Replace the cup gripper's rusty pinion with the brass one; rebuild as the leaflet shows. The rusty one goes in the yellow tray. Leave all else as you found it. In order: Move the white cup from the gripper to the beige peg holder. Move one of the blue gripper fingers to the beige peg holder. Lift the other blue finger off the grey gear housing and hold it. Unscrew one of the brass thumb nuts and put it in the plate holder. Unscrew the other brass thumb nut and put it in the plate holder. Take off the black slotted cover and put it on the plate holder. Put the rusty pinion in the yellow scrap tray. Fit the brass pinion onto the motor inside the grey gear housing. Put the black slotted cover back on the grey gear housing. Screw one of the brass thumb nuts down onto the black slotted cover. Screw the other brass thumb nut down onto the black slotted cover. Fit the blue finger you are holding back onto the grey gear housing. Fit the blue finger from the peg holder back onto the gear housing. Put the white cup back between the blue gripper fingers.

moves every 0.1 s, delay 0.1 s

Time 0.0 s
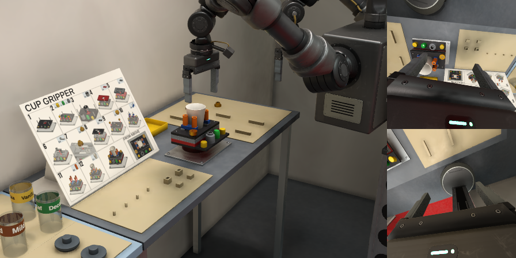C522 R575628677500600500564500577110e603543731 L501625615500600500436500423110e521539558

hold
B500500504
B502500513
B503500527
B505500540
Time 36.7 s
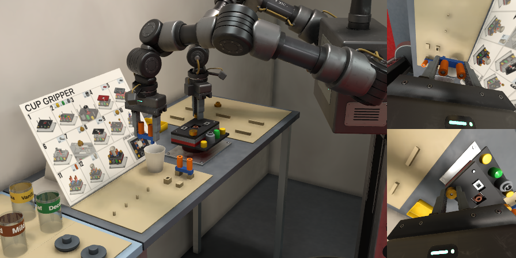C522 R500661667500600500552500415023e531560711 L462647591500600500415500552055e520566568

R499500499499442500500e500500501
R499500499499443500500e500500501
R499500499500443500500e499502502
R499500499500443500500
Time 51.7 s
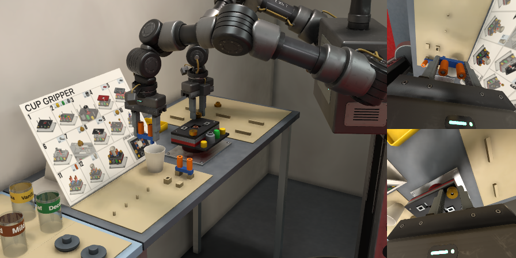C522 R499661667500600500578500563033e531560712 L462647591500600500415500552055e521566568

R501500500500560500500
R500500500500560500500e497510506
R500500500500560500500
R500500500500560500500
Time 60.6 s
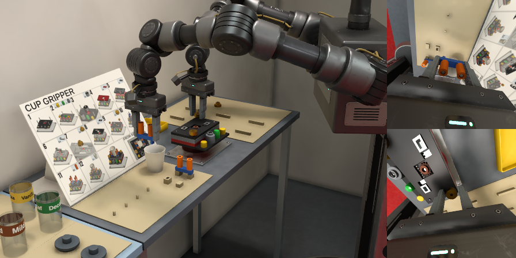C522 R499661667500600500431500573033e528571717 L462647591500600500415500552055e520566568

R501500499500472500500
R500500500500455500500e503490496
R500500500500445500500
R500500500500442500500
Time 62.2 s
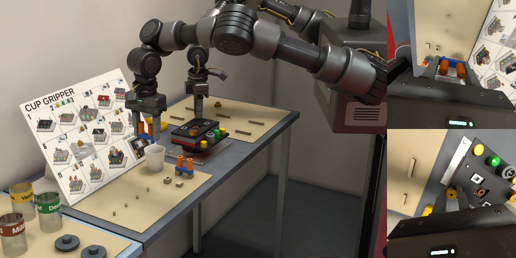C522 R500661667500600500530500404025e532559711 L462647591500600500415500552055e520566568

R498500499499442501500
R498500499499441501500e499502502
R499500498499441500500
R499500499499441500500e499503503
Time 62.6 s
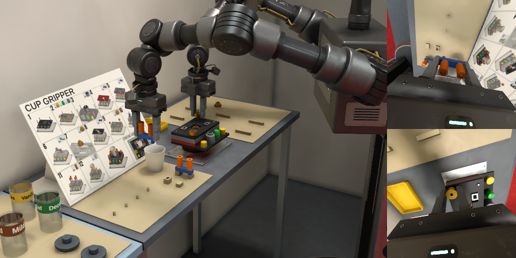C522 R499660667500600500589500455025e532559711 L462647591500600500415500552055e520566568

R499500499499441500500e500501501
R499499499500441500500e500501501
R500500499500442500500e500500499
R500500499500442500500
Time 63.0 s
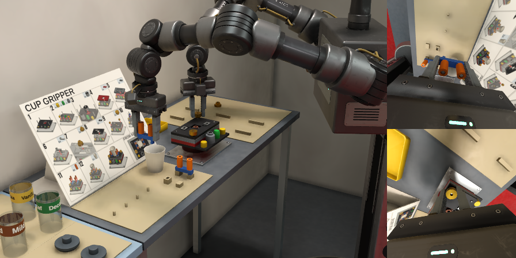C522 R499660667500600500594499534025e532559711 L462647591500600500415500552055e520566568

R500500499499447500500
R500499499499458500500
R500499499500473500500
R500497499500487500500
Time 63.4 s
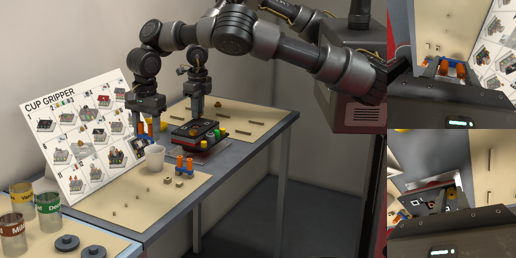C522 R499660667500600500550500587025e533557710 L462647591500600500415500552055e521566568

hold
hold
hold
R501494499
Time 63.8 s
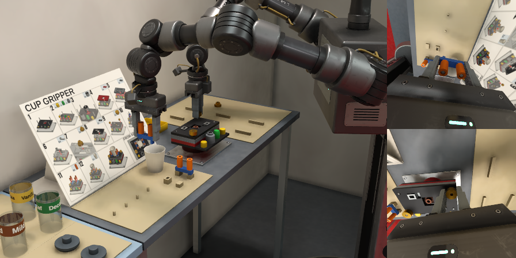C522 R499660667500600500539500592025e533556709 L462647591500600500415500552055e521566568

R501488500
R501479500500501500500
R502473501500504500500
R506474504500514500500
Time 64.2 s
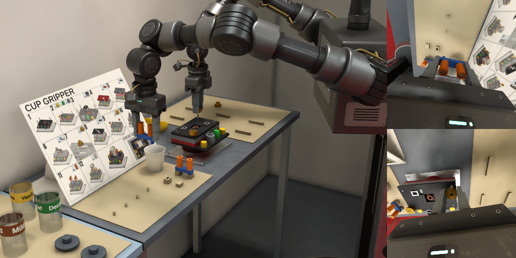C522 R499654667500600500540500592025e535553710 L462647591500600500415500552055e521566568

R512480508500527500500
R517493512500541500500
R521504514500551500500
R524512516500557500500
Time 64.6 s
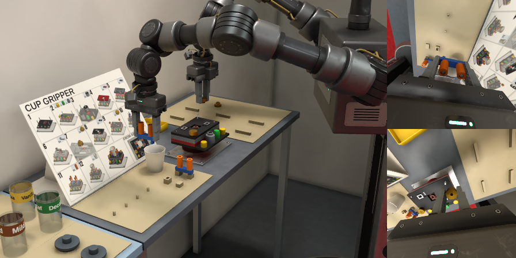C522 R504648671500600500574500567025e538549715 L462647591500600500415500552055e521566568

R525515516500558499500e499511525
R526516516500558499500
R526516516500559499500
R526516516500559500500
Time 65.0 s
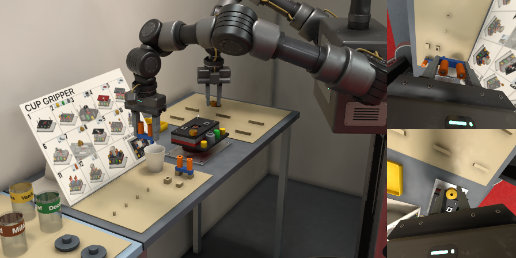C522 R514654677500600500600500494025e537554726 L462647591500600500415500552055e520566568

R524516516501559500500e500513519
R525517516500559500500e501511517
R525516516500558500500e502511517
R525516516500559500500e502512517
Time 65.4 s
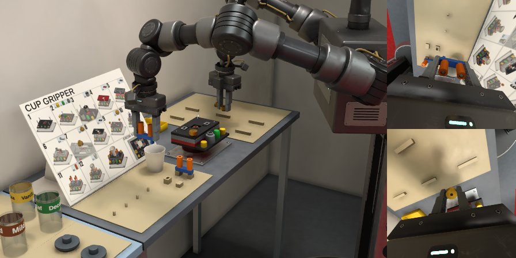C522 R524661683500600500565500424025e537559734 L462647591500600500415500552055e520566568

R525516516500558499500e501513515
R524519516500559499500e500514514
R524522515500557500500e499516512
R520526512501547500500e495520508
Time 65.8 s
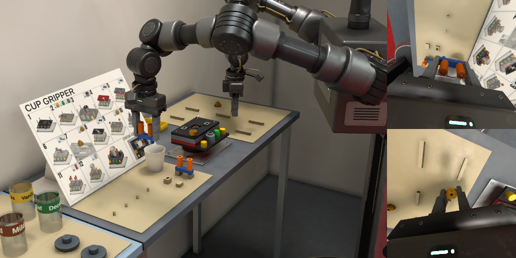C522 R534668690500600500490500400025e538565741 L462647591500600500415500552055e520566568

R516527509500536500500e494523505
R509525506500521500500e493521502
R504519503500510500500
R501512501
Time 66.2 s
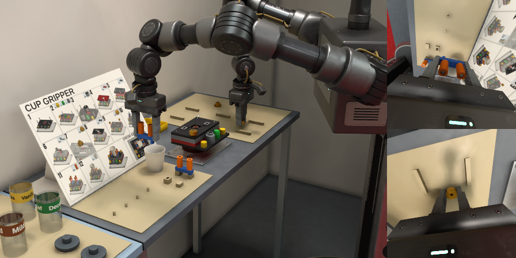C522 R539678693500600500450500414025e536573743 L462647591500600500415500552055e520566568

R500508499
R500504499
hold
hold
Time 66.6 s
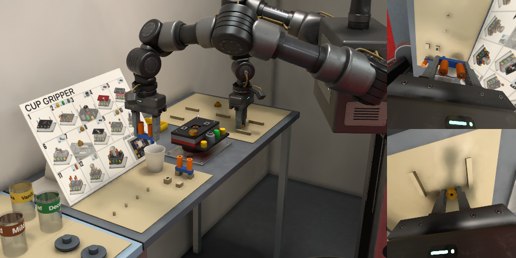C522 R539681693500600500448500414025e534576743 L462647591500600500415500552055e520566568

R500500500500500500510
hold
hold
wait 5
R501497500
